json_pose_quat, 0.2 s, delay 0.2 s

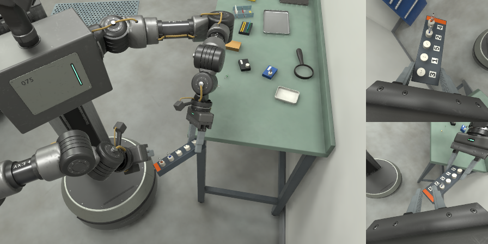R 476 133 1006, -24 57 -78, 48 77 41, 26. L 507 292 953, 43 -51 -74, -82 13 -56, 60. Camera 938 11 1811, -50 29 -81, 55 83 -5
{"right": {"position": [0.476, 0.133, 1.006], "rotation": [0.191, -0.208, -0.921, -0.267], "gripper": 0.026}, "left": {"position": [0.507, 0.292, 0.953], "rotation": [0.022, -0.556, 0.750, -0.357], "gripper": 0.060}}

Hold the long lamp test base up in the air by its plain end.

{"right": {"position": [0.472, 0.150, 0.988], "rotation": [0.184, -0.197, -0.925, -0.267]}, "left": {"position": [0.514, 0.272, 0.958], "rotation": [0.028, -0.530, 0.766, -0.363], "gripper": 0.050}}
